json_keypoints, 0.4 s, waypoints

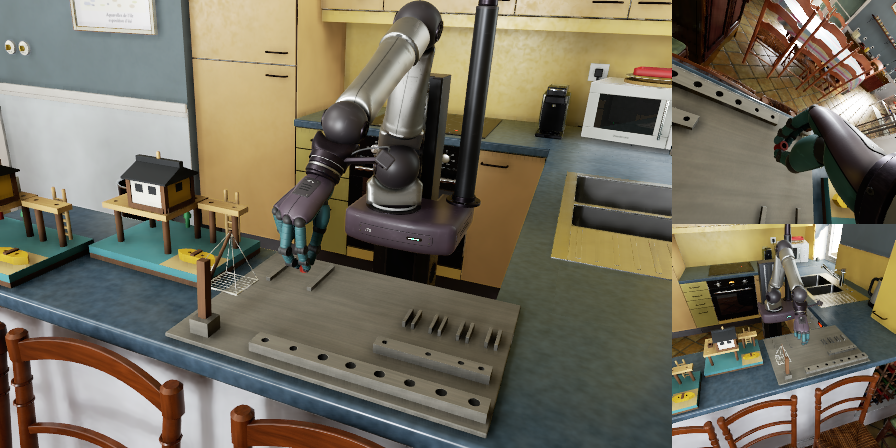R 599 27 117, 0 0 -100, 97 -23 0, 6, tips 15 36 124, 24 56 126, 6 59 125, -10 42 56, -22 42 51. Base. Camera 1315 393 496, -85 -37 -36, -41 91 3
{"arm": {"points": [598.5, 27.3, 237.4, 586.2, 30.2, 117.3, 611.8, 24.3, 117.5], "thumb": [14.7, 36.3, 124.1], "index": [23.9, 55.9, 125.6], "middle": [5.8, 59.2, 124.6], "ring": [-10.3, 41.9, 56.5], "little": [-21.8, 41.7, 50.8]}, "base": [0.0, 0.0, 0.000]}

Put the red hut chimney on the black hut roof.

{"arm": {"points": [567.7, -91.1, 303.1, 558.7, -88.0, 183.1, 577.7, -94.2, 183.2], "thumb": [15.9, 47.3, 120.8], "index": [22.5, 49.6, 123.4], "middle": [5.7, 53.8, 122.3], "ring": [-10.1, 42.8, 55.6], "little": [-21.3, 41.3, 51.4]}, "base": [-0.2, 0.0, 0.000]}
